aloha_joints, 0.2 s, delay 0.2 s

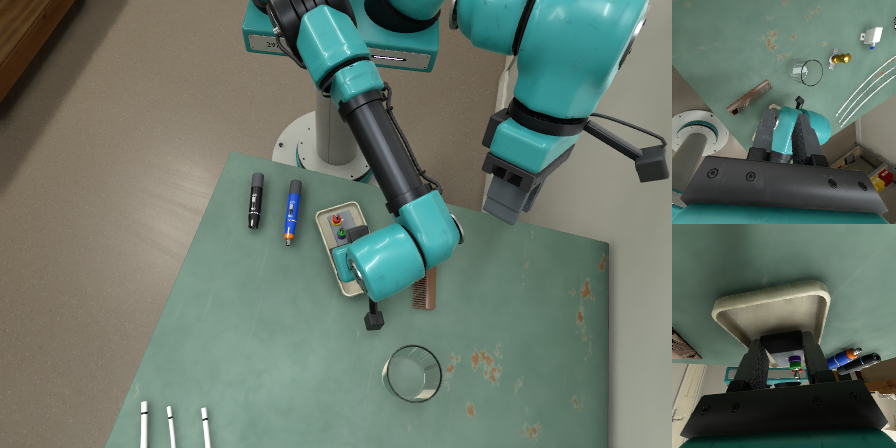R joints -28 79 39 -14 96 9, 704 90 877, -38 -17 -91, 44 -90 -1, 43. L joints -12 28 87 -33 48 77, 723 248 1158, 42 1 -91, 70 -64 32, 24. Camera 964 65 1588, -40 -2 -92, -12 99 3
[-0.215, 0.487, 1.513, -0.577, 0.844, 1.344, 0.26, -0.489, 1.379, 0.689, -0.242, 1.683, 0.150, 0.45]

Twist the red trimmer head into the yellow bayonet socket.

[-0.215, 0.487, 1.513, -0.577, 0.844, 1.344, 0.26, -0.488, 1.383, 0.690, -0.242, 1.679, 0.151, 0.35]
